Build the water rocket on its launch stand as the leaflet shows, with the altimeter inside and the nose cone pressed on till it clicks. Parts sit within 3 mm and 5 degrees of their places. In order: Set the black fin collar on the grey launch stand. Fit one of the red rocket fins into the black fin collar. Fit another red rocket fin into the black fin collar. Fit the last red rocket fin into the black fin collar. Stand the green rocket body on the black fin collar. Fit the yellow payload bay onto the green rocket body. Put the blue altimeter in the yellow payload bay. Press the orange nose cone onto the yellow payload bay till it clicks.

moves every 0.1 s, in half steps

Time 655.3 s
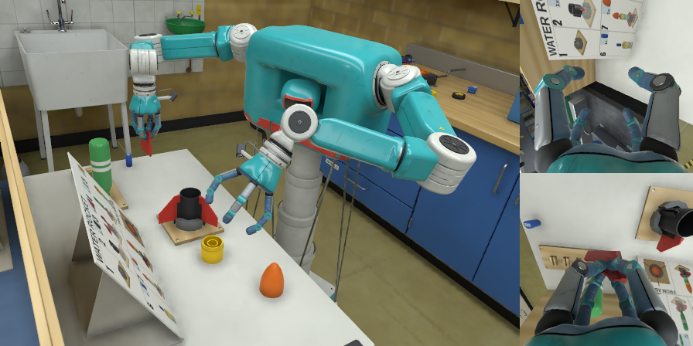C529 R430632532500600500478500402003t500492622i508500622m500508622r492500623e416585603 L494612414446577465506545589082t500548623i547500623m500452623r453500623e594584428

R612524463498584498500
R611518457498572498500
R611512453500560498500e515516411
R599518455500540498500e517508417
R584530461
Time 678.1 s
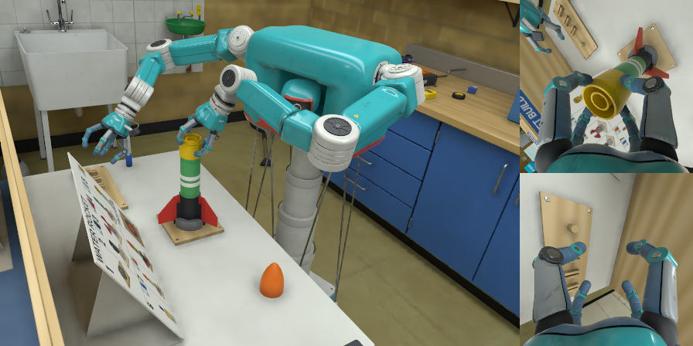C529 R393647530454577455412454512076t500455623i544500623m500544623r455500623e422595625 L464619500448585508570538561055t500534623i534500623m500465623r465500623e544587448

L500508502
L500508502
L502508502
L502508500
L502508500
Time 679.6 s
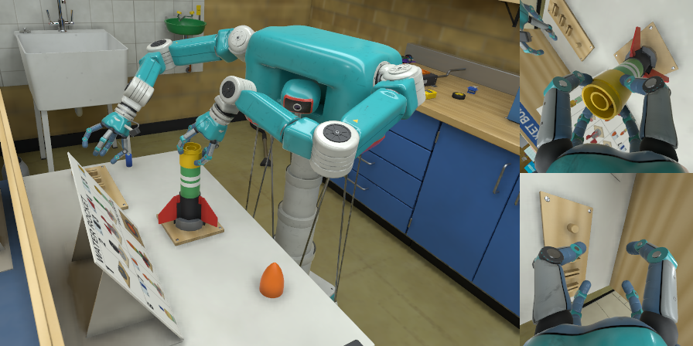C529 R394647530454577455412454512076t500455623i544500623m500544623r455500623e422595625 L464625500448585508570538561055t500534623i534500623m500465623r465500623e545591448

hold
L500498502
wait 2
R509496511t500506500i494500500m500494500r506500500 L502500500t500491498i488500497m499513497r513500497
R519498524500502500500t500512500i488500500m500488500r512500500 Lt500498500i497500500m500503500r503500500
R527512537502512498500t500512500i488500500m500488500r512500500 Lt500501500i501500500m500499500r499500500
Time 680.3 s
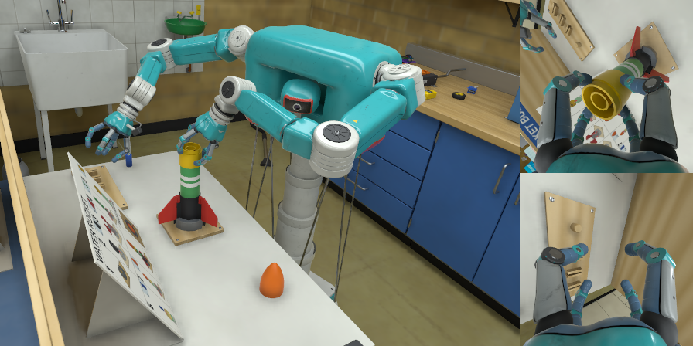C529 R396647532454577455412455512066t500461623i540500623m500540623r460500623e422594627 L464625500448585508570538561057t500534623i535500623m500465623r465500623e545591448

R534530546505526493500t500511500i489500500m500488500r512500500 L500494502t500502500i502500500m500498500r498500500
R539544549507536491500t500502500i497500500m500496500r504500500 L500466500t500503500i503500500m500497500r497500500
R539546549507542489500t500506499i490500498m500490498r510500498 L501438496t500506500i505500500m500495500r495500500
R535546554506548487500t500501500i498500500m500499500r501500500 L512428470500492502500t500510500i510500500m500491500r490500500
R532544558506550485500t500505499i494500499m500493498r507500498e512528500 L524440440500484502500m500492500
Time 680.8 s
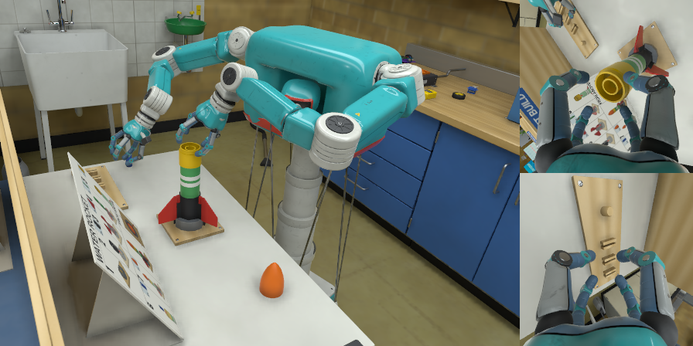C529 R405658546449583476417461540042t500472622i527500622m500527622r473500622e426603629 L465615497447585506568538562069t500541623i541500623m500459623r459500623e546585446

R524538563506552485500t500501501i500500501m500500501r500500501 L535474411501476504500r494500500
R515530569504552483500t500503500i495500499m500495499r505500499 L541510396499470506500
R504518574502552484500t500500501i501500501m500502501r499500501 L542530392499468506500t500501500e581530459
R490506578502552484500 L542534392499466506500e580534467
R480496577500548484500 L540534392499464506500
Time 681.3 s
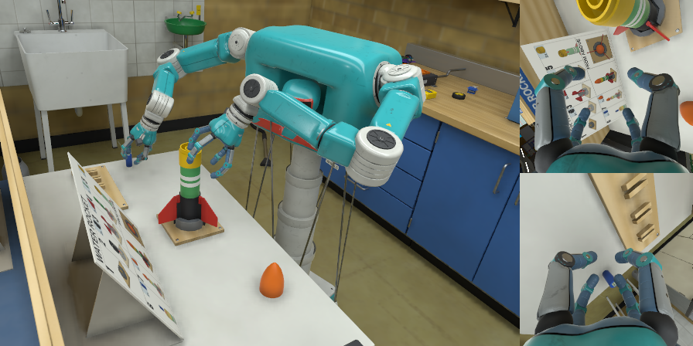C529 R408666566458591503440470574039t500473623i526500623m500526622r474500623e430605635 L475617469443582491547541578080t500547623i547500623m500454623r453500623e565588435

R475490572498544486500 L538534392499464506500
R476488562497536490500 L538532392497466506500
R479488553497528492500 L540530390497466506500
R485490540497518494500 L538528388497468506500
R490492530499512496500 L536526390497472504500
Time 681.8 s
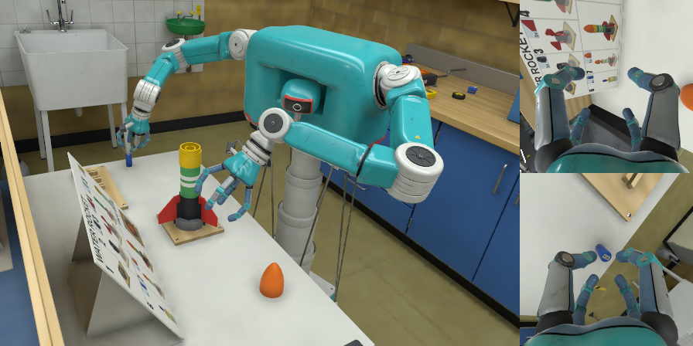C529 R402664582469594512464477590041t500473623i527500623m500527623r474500623e432597644 L486626438444578471517545588080t500547623i547500623m500454623r453500623e584592431

R494494515500506498500 L535522395498480502500
L533520401498488502500
L528516422498494502500
R502498502 L519512445
L509502473
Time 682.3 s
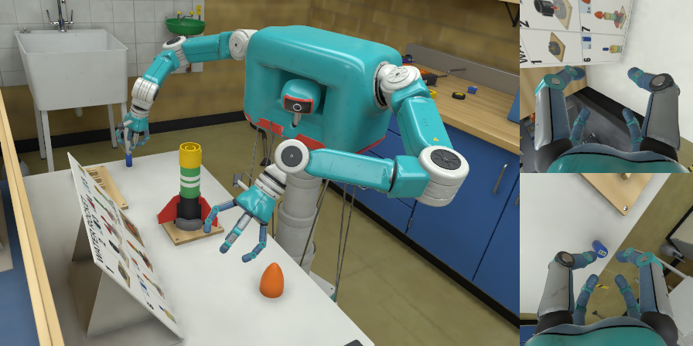C529 R401663583470595513466477591041t500473623i527500623m500527623r474500623e432596645 L494631414446577464506546589080t500547623i547500623m500454623r453500623e595592430

L503498494
hold
hold
hold
R492514503
R486530504
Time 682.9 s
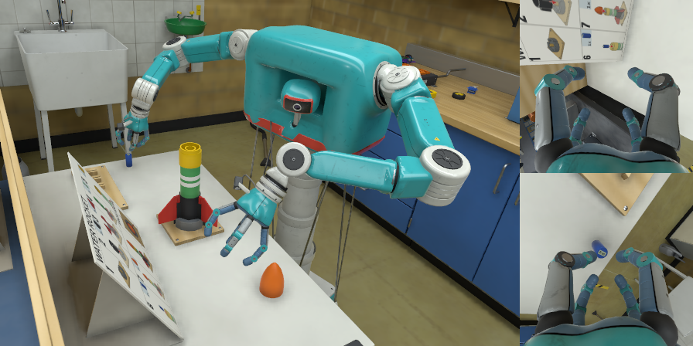C529 R401664584470594513466477591041t500473623i527500623m500527623r474500623e432597645 L494631413446577464506546589080t500547623i547500623m500454623r453500623e595592430

R492538503e501518492
R498540500
R500536500
R500530500
R502516502
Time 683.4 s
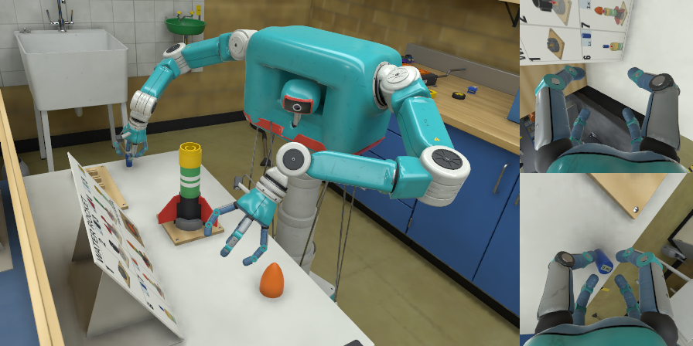C529 R399675584470595513466477591041t500473623i527500623m500527623r474500623e433602643 L494631413446577464506546589080t500547623i547500623m500454623r453500623e595592430

R502504502
hold
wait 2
Rt500505500i496500500m500496500r504500500
hold
Rt500505500i495500500m500496500r504500500
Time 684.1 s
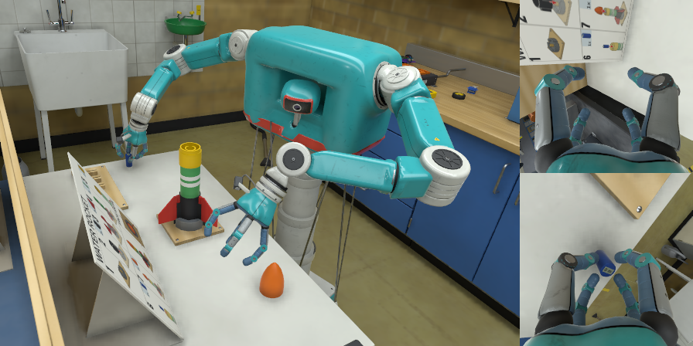C529 R400676584470595513466477591034t500477623i524500623m500524623r476500623e434603643 L494631413446577464506546589080t500547623i547500623m500454623r453500623e595592430

Rt500505500i495500500m500496500r504500500
Rt500505500i495500500m500496500r504500500
Rt500505500i495500500m500496500r504500500
Rt500505500i495500500m500496500r504500500
Rt500505500i495500500m500496500r504500500
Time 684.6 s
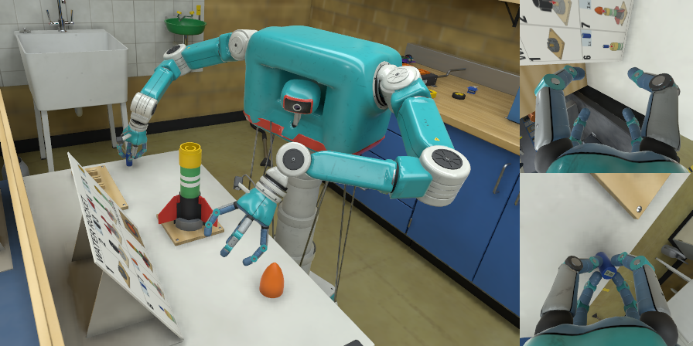C529 R400676584470595513466477591022t500484623i517500623m500519623r482500623e434603643 L494631413446577464506546589080t500547623i547500623m500454623r453500623e595592430

Rt500505500i495500500m500496500r505500500
Rt500500499i499500500m500501500r505500500
Rt500503499i496500499m500497499r502500499
Rt500506497i491500496m500491496r507500496
Rt500508496i489500494m500489495r508500495
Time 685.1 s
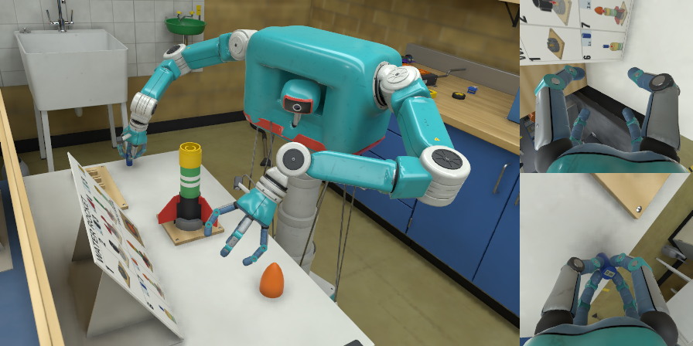C529 R400676584470595513466477591019t500486623i516500624m500518623r484500623e434603643 L494631413446577464506546589080t500547623i547500623m500454623r453500623e595592430

Rt500507497r509500496
R503482496
R509454489
R520432471500494500500r509500496
R537420447500484500500
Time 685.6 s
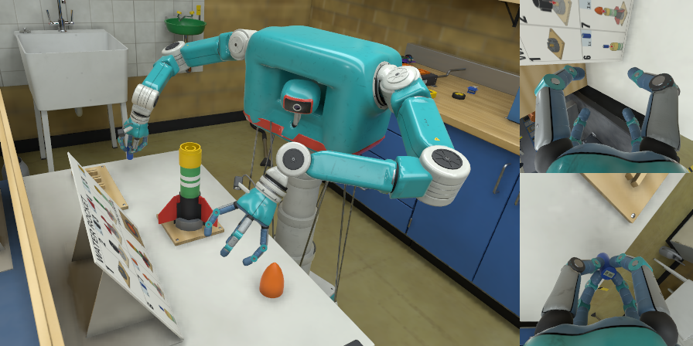C529 R403665579469595511463477590018t500487623i515500623m500518623r484500623e432600643 L494631413446577464506546589080t500547623i547500623m500454623r453500623e595592430

R549416431500466498500i490500496m500490496
R553420425500446498500t500507496i490500495r510500495e474476467
R554424422502432498500t500508496i488500495m500488495r511500495e473478463
R556426420501422496500i487500494r512500494e475482461
R558428420501416496500t500509496m500487494
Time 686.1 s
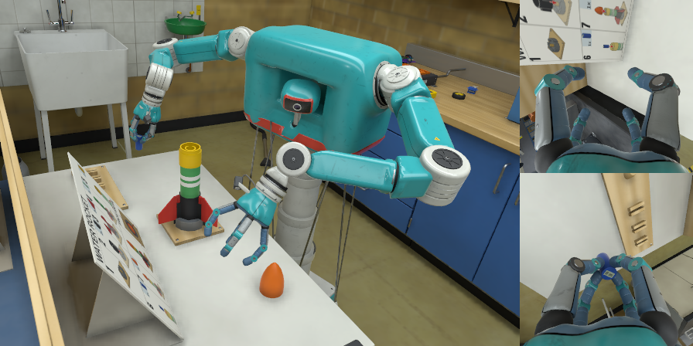C529 R417645557471595493418478553017t500487623i515500623m500518623r484500623e425595633 L494631413446577464506546589080t500547623i547500623m500454623r453500623e595592430

R558430422500414498500
R561432423502412498500
R561432423503410496500
R562432421504410497500
R564432421502412498500
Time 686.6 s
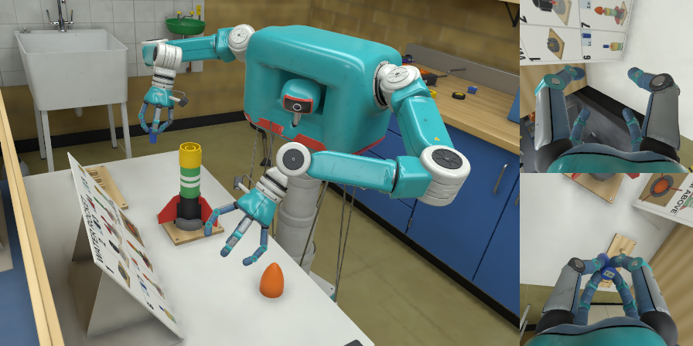C529 R434627535487596477405481474017t500487623i515500623m500518623r484500623e419591616 L494631413446577464506546589080t500547623i547500623m500454623r453500623e595592430

R567434425502416498500
R569434424504422499500
R572436422504430499500
R574438422502442500500
R575446426500460500500e511454396
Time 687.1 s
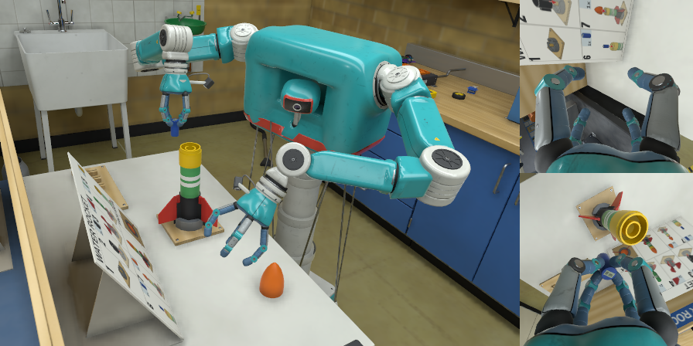C529 R453610513504597476441483421017t500487623i515500623m500518623r484500623e417586586 L494632413446577464506546589080t500547623i547500623m500454623r453500623e595592430

R573456428500482500500e519450399
R557480442e520476425
R534512465
R515522488498500500500
R504512499
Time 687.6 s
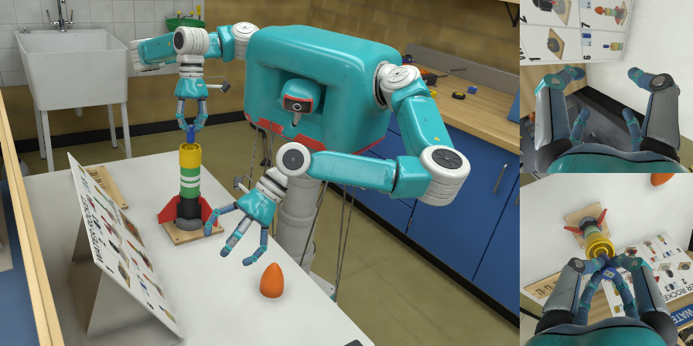C529 R464610503505597476444483419017t500487623i515500623m500518623r484500623e421581570 L494631413446577464506546589080t500547623i547500623m500454623r453500623e595592430

hold
hold
R500498502
hold
hold
hold
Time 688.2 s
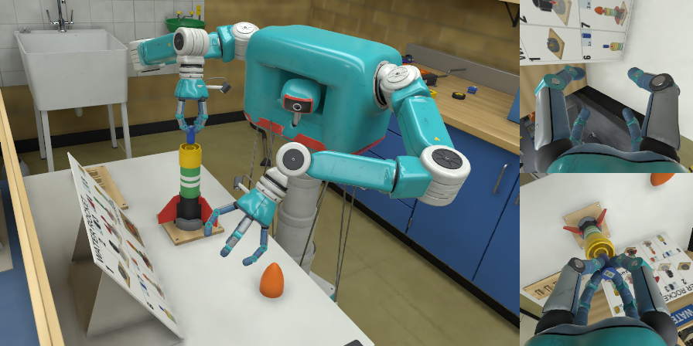C529 R464610503505597476444483419017t500487623i515500623m500518623r484500623e421582570 L494631413446577464506546589080t500547623i547500623m500454623r453500623e595592430

R500500502
R500504500500500498500
R500506500501500496500
R498508500t500509495i487501493r512501493
R500508500502500498500i487501493r512501493
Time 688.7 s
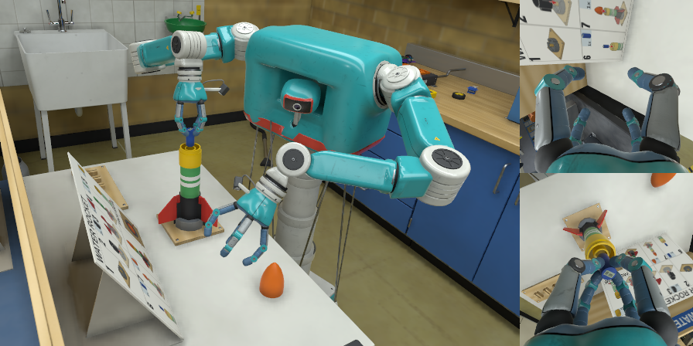C529 R463612502507597477444485419017t500487623i515500623m500518623r485500622e421583571 L494631413446577464506546589080t500547623i547500623m500454623r453500623e595592430

R500506500i487501494r512501494
R500504502
R500506502i487501493r512501494
R502506502i487501493r512501494
R502508502i487501493r512501494
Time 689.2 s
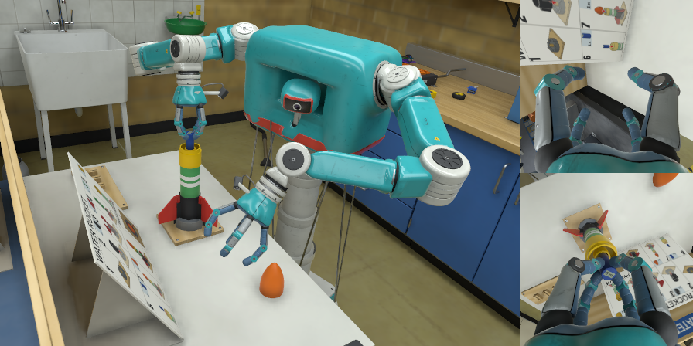C529 R463614502508597477444485419017t500487623i515500623m500518623r484500622e421584571 L494631413446577464506546589080t500547623i547500623m500454623r453500623e595592430

R502508502i487501493r512501494
R502508502i487501494r512501494
R502510502i487501494r512501494
R500510502i487502493r512501494
R500508502i487502493r512502494
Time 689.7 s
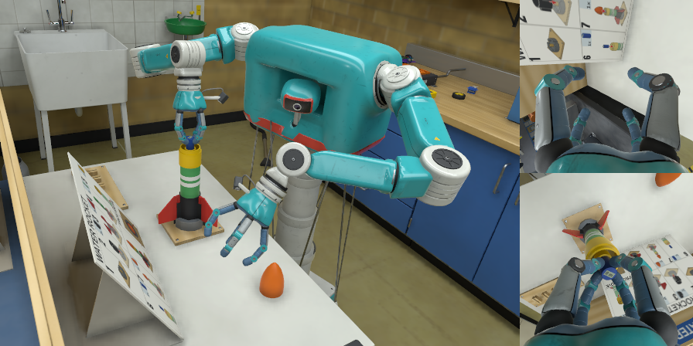C529 R463618502508597477444485419017t500487623i515500623m500518623r484500622e421586572 L494631413446577464506546589080t500547623i547500623m500454623r453500623e595592430

R500506502i487502493r512502494
R502504500i487502493r512502494
R502506502i487502494r512502495
R500498502i487502494r512502494
Rt500508496i487502494r512502494
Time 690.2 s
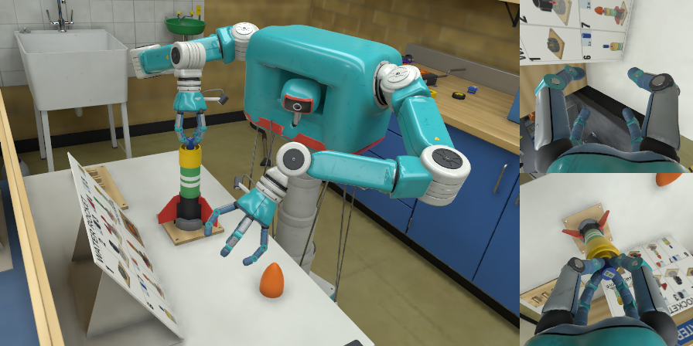C529 R463618502508597477444485419017t500487623i515500623m500518622r484500622e421587572 L494631413446577464506546589080t500547623i547500623m500454623r453500623e595592430

R500498500i487502494r512502494
Ri487502494r512502494
Ri487502494r512502495
Ri487502493r512502494
Rt500507497i490502495m500490496r510502496 L502498502t500503500i503500500m500497500r497500500
Rt500503499i496501499m500496499r504501499 L509502509
Rt500499500i501500500m500501500r499500500 L519510520500502500500
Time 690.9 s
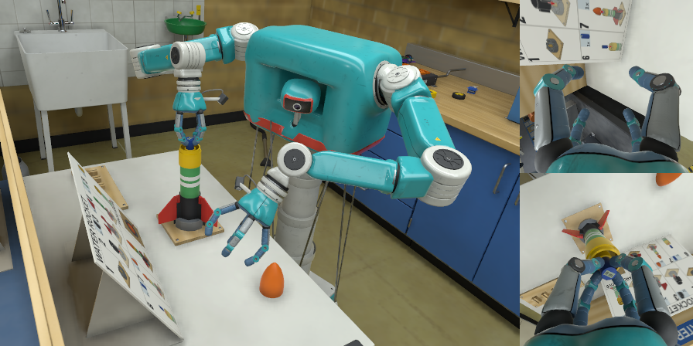C529 R463618502508597477444485419018t500487623i516500623m500518623r484500623e421587572 L495632414446577464507546589084t500549623i549500623m500451623r451500623e596592430

Rt500498500i502500500m500502500r498500500 L530518530502506498500
Rt500497500i503500500m500503500r497500500 L537522539502510498500
Rt500496500i504500500m500504500r496500500 L544526545502514498500
R502494502t500493500i505500500m500505500r494500500 L548528546502518498500
R502468502m500502500r497500500 L550528546501518496500
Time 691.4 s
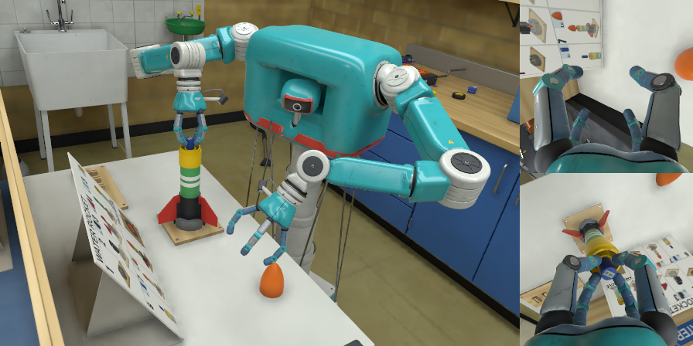C529 R463617502508597477444486418030t500480623i521500623m500523623r479500623e421587572 L506640425444578472519544588085t500549623i549500623m500451623r451500623e606594431

R498438502498502500500m500499500r498500500 L552528546501518496500
R465428511494512499500m500499500 L554528543501516496500
R426434522488526498500 L554526541502516498500
R397454530482540498500 L554524539502514498500
R385476531478548499500 L553524535502512498500
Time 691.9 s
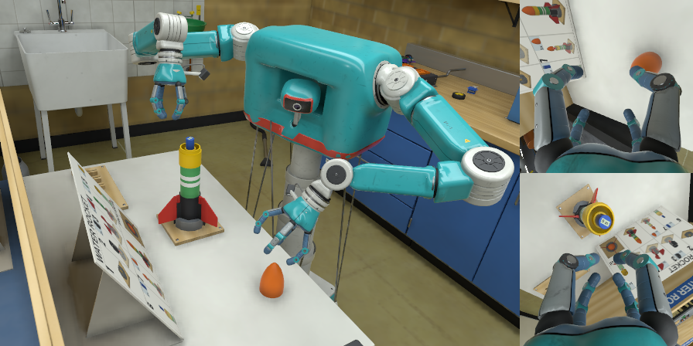C529 R446602506502594466427478436031t500478623i522500623m500523623r478500623e417580582 L521648437443580481532543584085t500549623i549500623m500451623r451500623e620593434

R381486530474554503500 L548520530
R383488529473556508500 L540516525
R382486525473558510500 L529512520
R382486522476556513500 L522508515
R380484520480552515500
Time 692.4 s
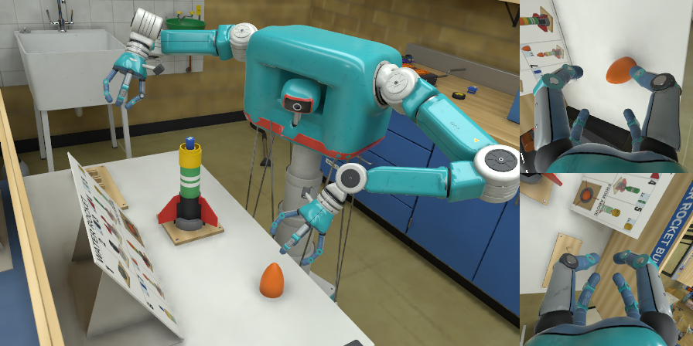C529 R412599513472582451409461488031t500478623i522500623m500523623r478500623e415580604 L529652442443581483534542584085t500549623i549500623m500451623r451500623e628592437

R381482518484548514500 L504500501
R385482515489534511500
R395482512495518509500
R415484511
R441488508498502502500
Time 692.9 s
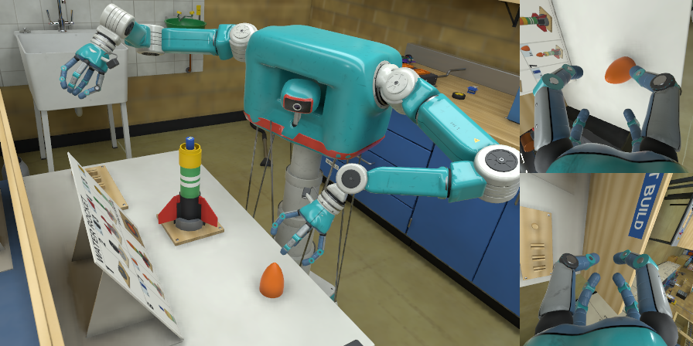C529 R384595516455577454412455510031t500478623i522500623m500523623r478500623e415579608 L529652442443581483534542584085t500549623i549500623m500451623r451500623e629592437

R468492504
hold
hold
hold
hold
L485508494
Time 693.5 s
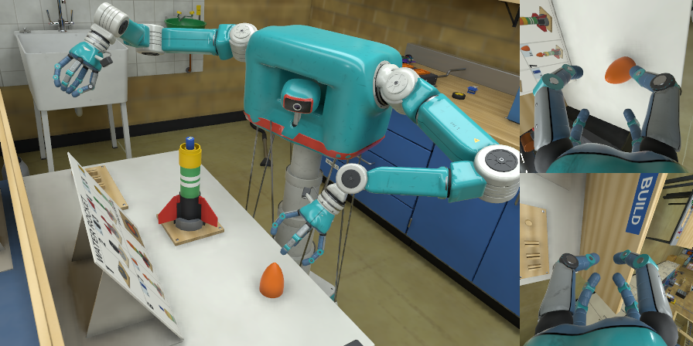C529 R381595516455576453412454511031t500478623i522500623m500523623r478500623e415579608 L529653442443581483534542584085t500549623i549500623m500451623r451500623e629592437

L470522488
L466534486
L472542489
L485550496
L496552501
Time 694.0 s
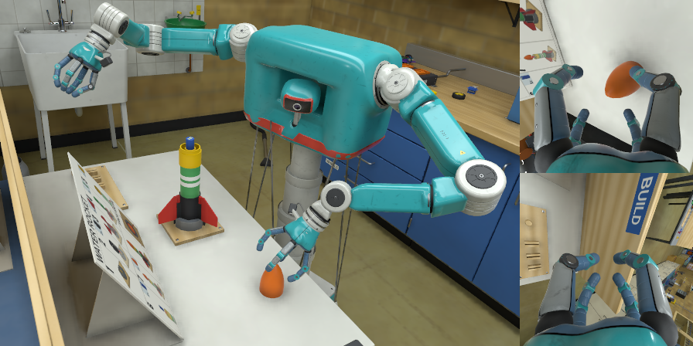C529 R381595516455576453412454511031t500478623i522500623m500523623r478500623e415579608 L522664439443581483534542584085t500549623i549500623m500451623r451500623e621601437

L500548500
L502544502
L502540502
L500534502
L500518502
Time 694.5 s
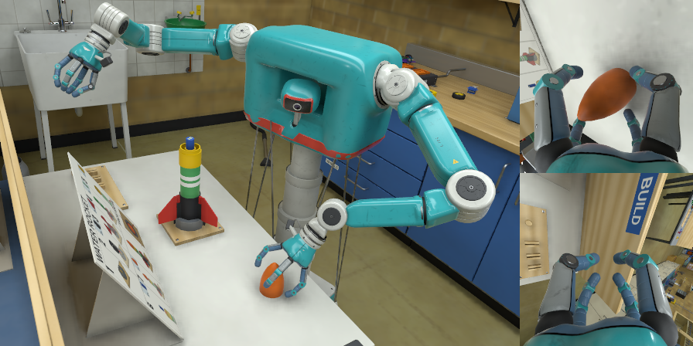C529 R381595516455576453412454511031t500478623i522500623m500523623r478500623e415579608 L522676439443581483534542584085t500549623i549500623m500451623r451500623e620609440

L502504500
hold
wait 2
Lt500495500i495500500m500505500r505500500
hold
Lt500495500i495500500m500505500
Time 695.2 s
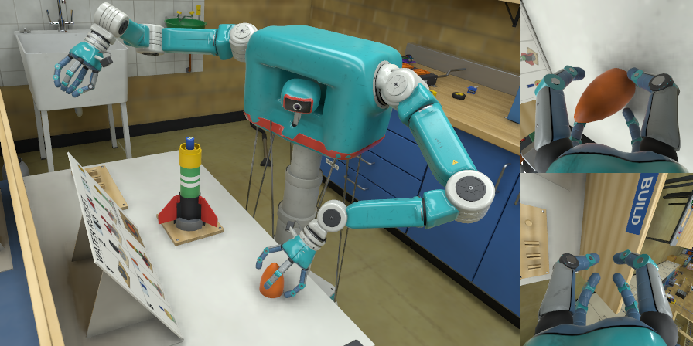C529 R381595516455576453412454511031t500478623i522500623m500523623r478500623e415579608 L522676439443581483534542584078t500545623i546500623m500455623r454500623e620609440

Lt500495500i495500500m500505500r505500500
Lt500495500i495500500m500505500r505500500
Lt500495500i495500500m500505500r505500500
Lt500495500i495500500m500505500r505500500
Lt500495500i495500500m500505500r505500500
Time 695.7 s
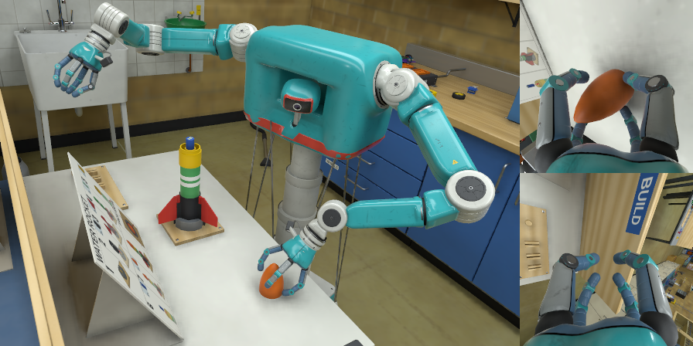C529 R381595516455576453412454511031t500478623i522500623m500523623r478500623e415579608 L522676439443581483534542584064t500538623i539500623m500461623r461500623e620609440

Lt500495500i495500500m500505500r505500500
Lt500495500i495500500m500505500r505500500
Lt500494500i495500500m500505500r505500500
Lt500499500i495500500m500501500r501500500
Lt500497499i496500499m500505499r505500499
Lt500492497i490500497m500512497r512500497
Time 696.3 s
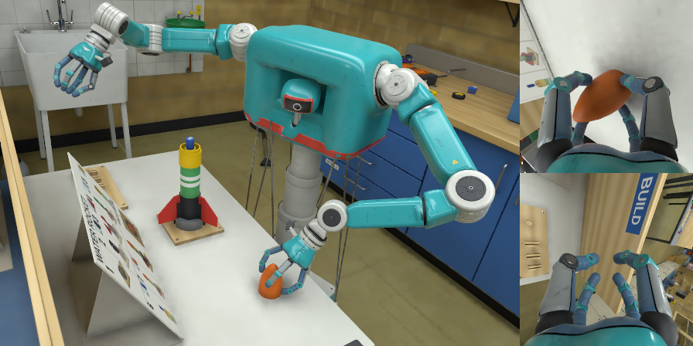C529 R381595516455576453412454511031t500478623i522500623m500523623r478500623e415579608 L522676439443581483534542584056t500534623i534500623m500464623r465500623e620609440

Lt500487496i484500495m500518495r518500495
Li483500495m500518494r518500494
L497482504r517500495
L491454509m500517495
L479426521r514500496
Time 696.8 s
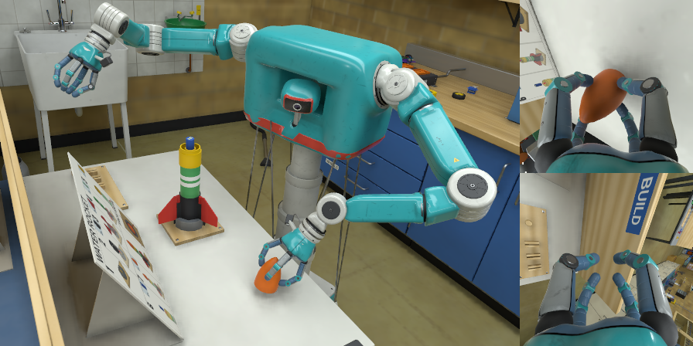C529 R381595516455576453412454511031t500478623i522500623m500523623r478500623e415579608 L521670440443581482534542584049t500529622i533500623m500467622r471500622e620607439

L463410537500502500500i483500495m500517495r511500497
L450402549500506498500t500493498
L445402556500508498500i483499495r511499497
L443404558500508500500i483499495m501517495r511499497
L443406558502510500500
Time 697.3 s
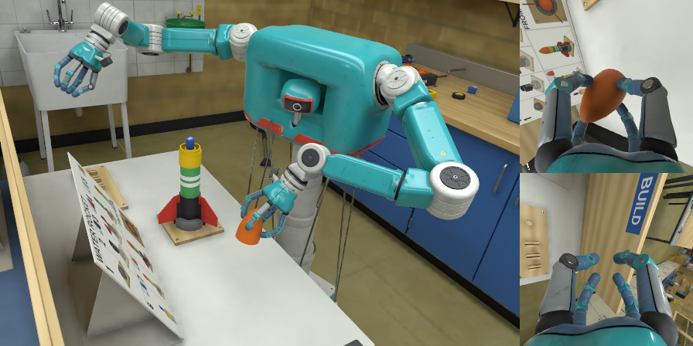C529 R381595516455576453412454511031t500478623i522500623m500523623r478500623e415579608 L506644455443581486539542582049t500529622i533500623m500467622r470500622e606602434

L441408560502510498500i484499495m501517495r511499497
L440410562500510498500i484499495m501517495r511499497
L438414563500510500500i483498495m502517495r511498497
L438416565500512500500i483498495m502517495r511498497
L438418569500512500500i483498495m502517495r511498497
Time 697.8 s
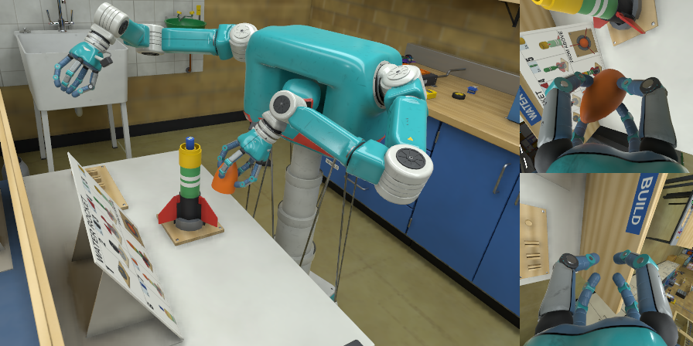C529 R381595516455576454412454511031t500478623i522500623m500523623r478500623e415579608 L489621472443582492548541577049t500529622i533500623m500467622r470500622e578594432

L437420571500510500500i484498495m502517495r511498497
L435424573500510500500i484498495m502517495r511498497
L433426575500510500500i483497495m503517495r511497497
L433434575500508500500i483497495m503517495r511497497
L433446577500508500500i483497495m503517495r510497497
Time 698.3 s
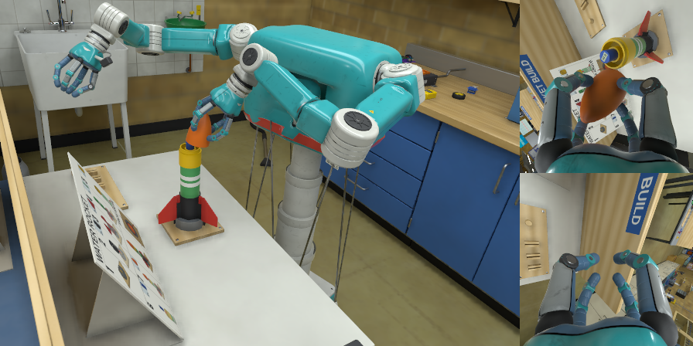C529 R381595516455576454412454511031t500478623i522500623m500523623r478500623e415579608 L471602492443582497555541573049t500529622i533500623m500467622r470500622e550581442

L448476563500506500500t500494498i483497495m503517495r510497497
L469512540500504500500i483497495m503517495r510497497
L486536518i483497495m503517495r510497497
L497542504i484497495m503516495r510497497
L500532502i484497495m503516495r510497497
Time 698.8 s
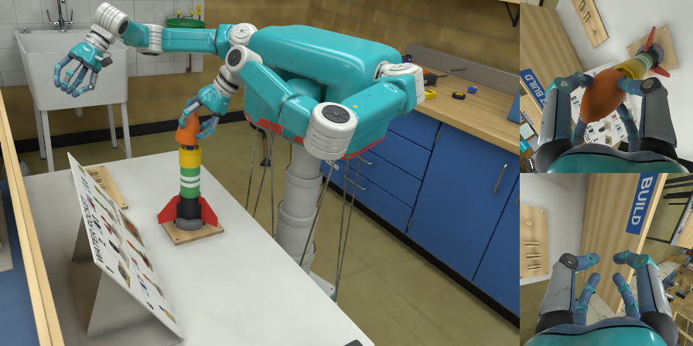C529 R381595516455576453412454511031t500478623i522500623m500523623r478500623e415579608 L464608500443582499557540572049t500529622i533500623m500467622r470500622e542581449

Li484497495m503516495r510497497
L502500502i484497495m504516495r510497497
Li484497495m504516495r509496497
Li484496495m504516495r509496497
Li484496495m504516495r509496497
Li484496494m504516495r509496497
Lt500494498i484496494m504516495r509496497
Li483496494m504516495r509496497
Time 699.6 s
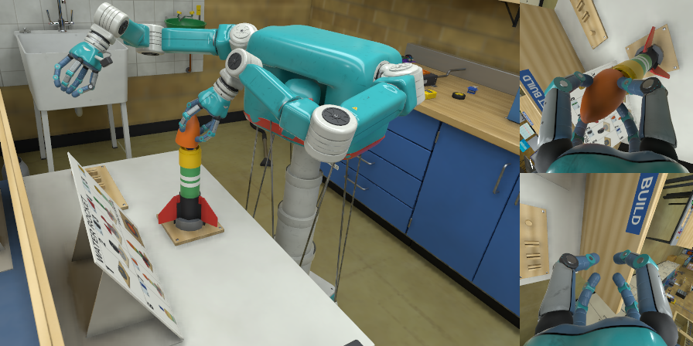C529 R381595516455576453412454511031t500478623i522500623m500523623r478500623e415579608 L464609500443582499557541572049t500529622i533500622m500467622r470500622e542582449

Li483496495m504517495r509496498
Li483496495m504517495r509496498
L500496500502500488500i484496495m504517495r509496498
L498492500511500462500t500495498i483496495m505516495r509496498e475480521
L498490502513500458500i483496495m505516495r508496498e471480526
L501492504507500477500i483496495m505517495r508496498
